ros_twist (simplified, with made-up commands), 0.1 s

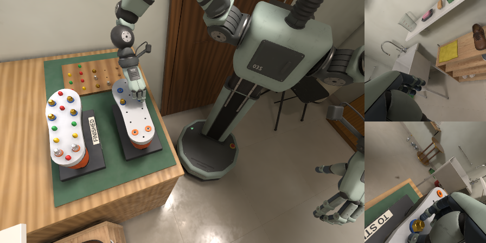R 379 -394 190, 1 0 -100, 65 76 0, 14, tips 12 20 105, 13 58 105, 5 36 63, -8 34 55. L 545 134 380, 0 0 -100, -100 0 0, 81, tips 13 10 103, 18 -89 104, 3 -89 105, -11 -90 102. Base. Camera 750 -158 737, -53 -8 -84, -38 91 15

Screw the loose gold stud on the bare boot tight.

right_twist: {linear: {x: 0.000, y: 0.000, z: 0.000}, angular: {x: -0.01, y: 0.04, z: 2.01}}
right_gripper: {position: 0.014}
right_thumb: {thumb_x: 0.000, thumb_y: 0.000, thumb_z: 0.000}
right_index: {index_x: 0.000, index_y: 0.000, index_z: 0.000}
right_middle: {middle_x: 0.000, middle_y: 0.000, middle_z: 0.000}
right_ring: {ring_x: 0.000, ring_y: 0.000, ring_z: 0.000}
left_twist: {linear: {x: 0.003, y: 0.004, z: -0.002}, angular: {x: 0.00, y: 0.00, z: 0.00}}
left_gripper: {position: 0.081}
left_thumb: {thumb_x: 0.000, thumb_y: 0.000, thumb_z: 0.000}
left_index: {index_x: 0.000, index_y: 0.000, index_z: 0.000}
left_middle: {middle_x: 0.000, middle_y: 0.000, middle_z: 0.000}
left_ring: {ring_x: 0.000, ring_y: 0.000, ring_z: 0.000}
cmd_vel: {linear: {x: 0.000, y: 0.000}, angular: {z: 0.00}}
